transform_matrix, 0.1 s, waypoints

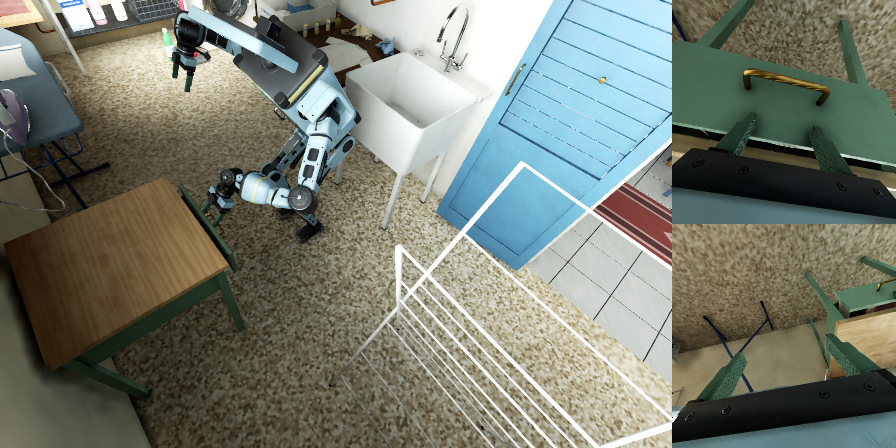R 406 -316 962, 41 0 -91, 0 100 0, 110. L 579 166 669, 61 1 -79, -1 100 0, 75. Base. Camera 779 1062 1806, -43 -40 -81, -77 63 10
right matrix: -0.910 -0.001 0.414 0.406 0.001 1.000 0.003 -0.316 -0.414 0.003 -0.910 0.962; gripper: 0.110
left matrix: -0.791 -0.012 0.611 0.579 -0.010 1.000 0.007 0.166 -0.611 0.000 -0.791 0.669; gripper: 0.075
base: 0.000 0.000 0.000

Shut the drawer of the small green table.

right matrix: -0.910 -0.001 0.414 0.407 0.001 1.000 0.003 -0.316 -0.414 0.003 -0.910 0.962
left matrix: -0.794 -0.006 0.607 0.587 -0.004 1.000 0.004 0.166 -0.607 0.000 -0.794 0.669
